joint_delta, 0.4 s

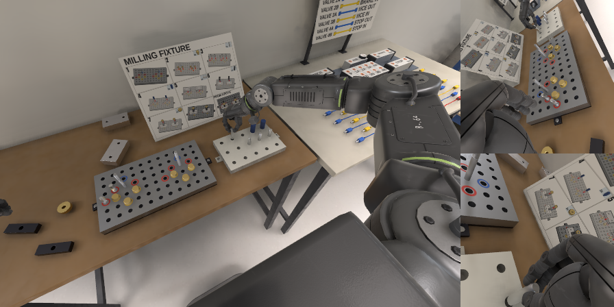R joints 81 60 -101 90 94 -35 -14, 564 -267 75, 0 0 -100, 76 65 0, 4, tips 12 31 104, 20 48 105, 6 48 105, -8 34 51, -18 33 46. L joints 104 87 -103 109 118 -64 -49, 429 337 210, 0 0 -100, -42 91 0, 81, tips 13 10 103, 18 -89 104, 3 -90 105, -11 -90 102, -24 -88 86. Torso joints 769. Base. Camera 121 -34 582, 55 -28 -79, -45 -89 0

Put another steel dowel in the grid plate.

R596441481612359441774496t501512496i499494498m500493497r500501497l500501497 L500499500499500499500500 B500500500
